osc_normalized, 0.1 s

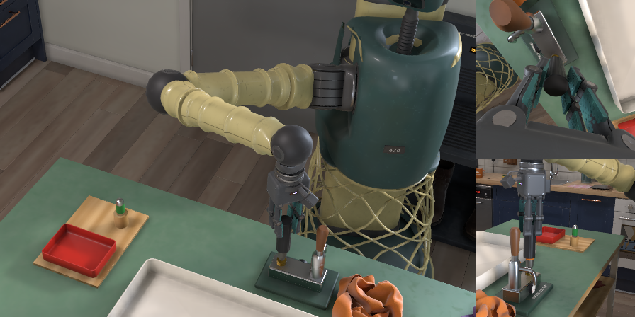R 698 -325 1048, 0 1 -100, 42 -91 -1, 30. Camera 1939 -402 2323, -75 -2 -66, -6 100 4

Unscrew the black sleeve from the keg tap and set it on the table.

[-0.001, -0.003, 0.100, 0.000, 0.000, 0.000, 1.00]
